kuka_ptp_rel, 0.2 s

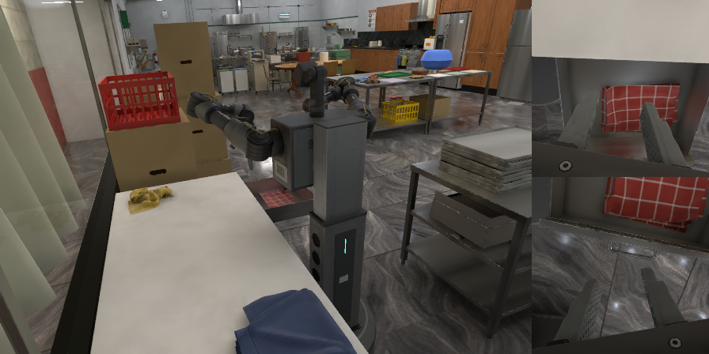R joints 110 28 -108 134 -71 3 84, 410 -174 952, 8 4 -100, 93 34 9, 43. L joints 113 27 -110 130 -68 4 86, 429 166 962, 9 -6 -99, 96 -25 10, 43. Torso joints 705. Base. Camera -1112 744 1604, 84 -36 -40, -42 -91 -5

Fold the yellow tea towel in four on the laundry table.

R: PTP_REL {A1 0.06, A2 -0.34, A3 0.06, A4 -0.01, A5 -0.04, A6 0.08, A7 0.32}
L: PTP_REL {A1 -0.01, A2 0.32, A3 -0.04, A4 0.17, A5 0.04, A6 -0.10, A7 -0.15}
SET_base({forward 0.0, left 0.0, turn_left 2.03})
